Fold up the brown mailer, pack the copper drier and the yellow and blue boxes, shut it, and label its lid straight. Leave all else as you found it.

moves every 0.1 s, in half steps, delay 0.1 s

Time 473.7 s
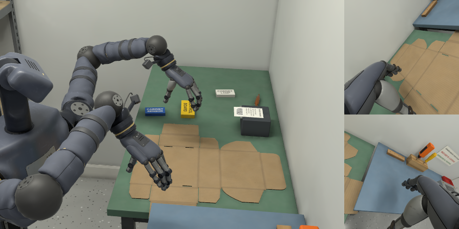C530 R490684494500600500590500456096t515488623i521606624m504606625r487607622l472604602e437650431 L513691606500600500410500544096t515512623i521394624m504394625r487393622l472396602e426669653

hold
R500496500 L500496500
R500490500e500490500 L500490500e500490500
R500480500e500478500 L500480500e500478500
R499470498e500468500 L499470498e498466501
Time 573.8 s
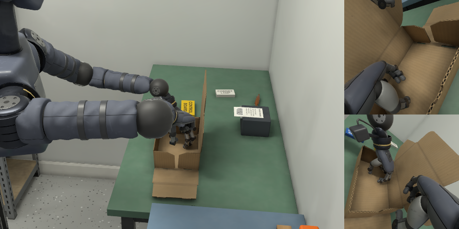C530 R514706576518598509554483582026t516519606i516575608m506544574r490540566l479539559e494629479 L513736612501600501416500553039t513480623i523428624m506426625r490459563l478461557e419683649

R502502424e495494431
R501508415 Lt501500501
R498520422
R499530426 Li501498501
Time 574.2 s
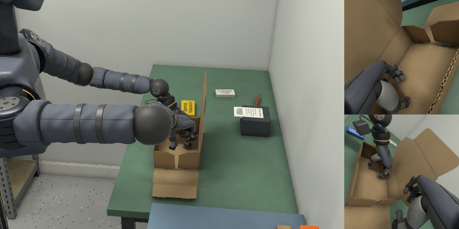C530 R513706564519598509554482582026t516519606i516575608m506544574r490540566l479539559e493629467 L513736611500600502416499553039t513480624i523428624m506426625r490459564l478461558e419684649

R498522425
R499504423e477490429
R502498446
R503500479
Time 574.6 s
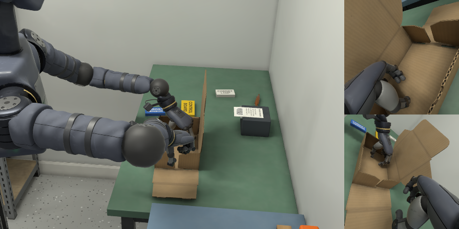C530 R512709547519598509554482582026t516519606i516575608m506544574r490540566l479539559e489630451 L513736611500600501415499553039t513480624i523428625m506426625r490459564l478461558e419683649

hold
Lt502501501
Lt502501500
R505526489 Ll501500501
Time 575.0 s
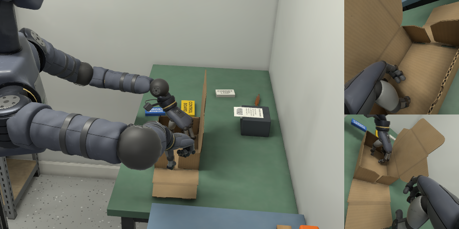C530 R512708545519598509554482582026t516519606i516575608m506544574r490540566l479539559e488630448 L513736612500600501415499553039t513480624i523428625m506426625r490459564l478461558e419683649

R506558472
R504578459
R504580456
R503582476e489554488
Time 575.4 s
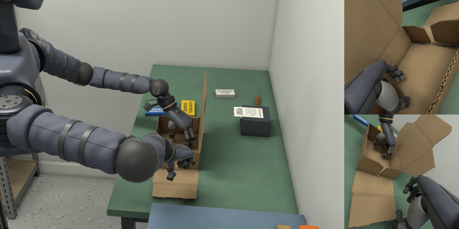C530 R512718539518598509554482582026t516519606i516575608m506544574r490540566l479539559e486637444 L513736611501600501416500554039t514481623i523428625m506426625r490459564l479461559e419683649

R505586504
R502572518
R503546512
R503528505 Lt502499501
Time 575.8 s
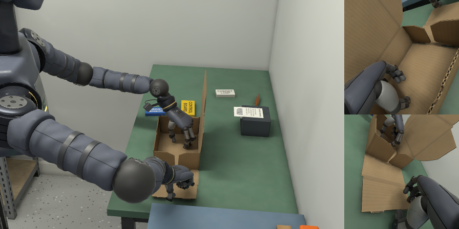C530 R512735537518598509554483582026t516519606i516575608m506544574r490540566l479539559e485650444 L513736611501600501416500554039t514481623i523428624m506426625r490459564l479461559e419683649

R504526502
R505520518 Ll500500499
R507510539
R505500540
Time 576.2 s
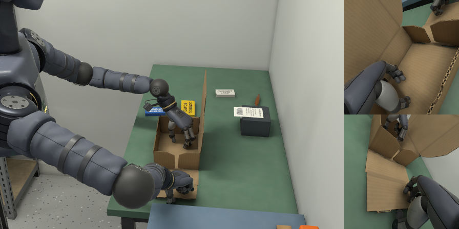C530 R512740539519598509554482582026t515519606i516575608m506544574r490540566l479539559e485654446 L513736611501600501416500554039t514480624i523428625m506426625r490459564l479461559e419683649

R504490524 Lt502500501
R505474511e510474508
R505458511
R505450518t501500500 Ll500500501
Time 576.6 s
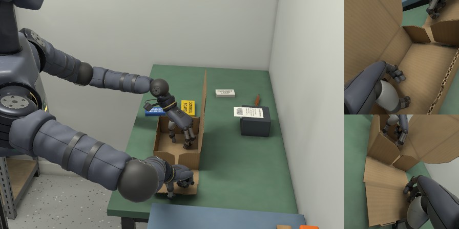C530 R512737544518598509554482582027t516518606i516575608m506544574r490540566l479539559e487652450 L513736611500600501416500554039t514480624i523428625m506426625r490459564l479461558e419683649

R507448524
R506448530
R506448537
R506448544e516458538
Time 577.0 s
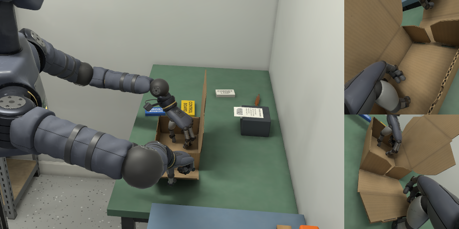C530 R512725548519598509554482582027t516518606i516575608m506544574r490540566l479539559e489644453 L513736611500600501416499554039t514480624i523428625m506426625r490459564l479461559e419683649

R507450553e517452547
R508454559e516458552
R507458565 Lr500500501
R508466569
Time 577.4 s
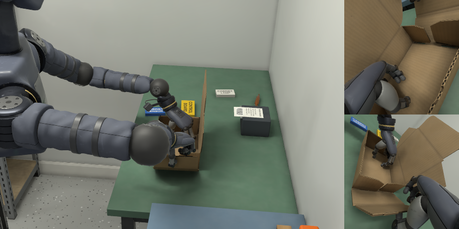C530 R513714558519598509554482582027t516518606i516575608m506544574r490540566l479539559e493635462 L513736611500600501416499554039t514480624i523428625m506426625r490459564l479461559e419683649

R508474574
R509486578t501502500
R509494578e503494573
R508496533t502503499e501492526
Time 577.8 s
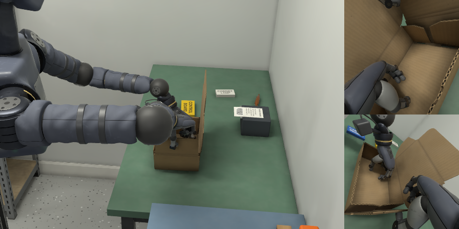C530 R514707573518598509553483583028t515516607i516575608m506544574r490541567l479539559e494631476 L513736611500600501416499553039t513480624i523428625m506426625r490459565l479461559e419684649

R503492469t504504498r499498499e499492462
R503496426t503503498r500499500e496494426
R501504415
R499518419
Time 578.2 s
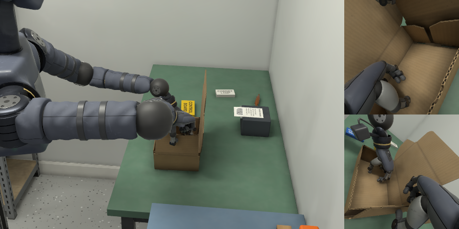C530 R514705570519598509554482582026t517519606i516575608m506544574r490540566l479539559e494629473 L513736612500600501416499554039t514480624i523428625m506426625r490459565l479461559e419683649

R498530425t499500500
R501522425t498499501
R499506423e478490431
R501496447t499499501e482484452
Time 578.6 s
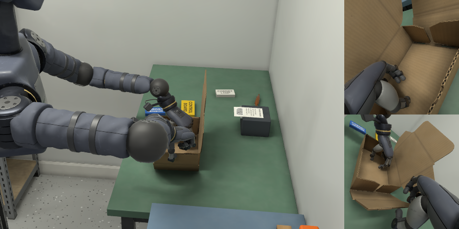C530 R512709553519598509554482582025t517520606i516575608m506544574r490540566l479539559e491632455 L513736612500600501416499554039t514480624i523428625m506426625r490459565l479461559e419683649

R503500479
hold
hold
hold
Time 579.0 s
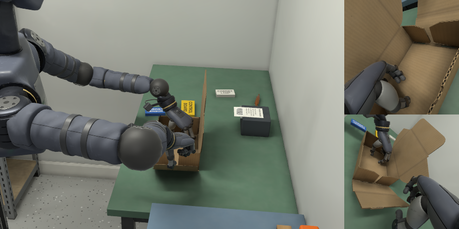C530 R512708546519598509554482582026t516519607i516575608m506544574r490540566l479539559e488630449 L513736612500600501416499553039t514480624i523428625m506426625r490459565l479461559e419683649

Rt500499501i500502503m500500501
Rt501493510i501510512m500502515
Rt503483516i501521516m499515536
Rt498474514i505526512m499547547
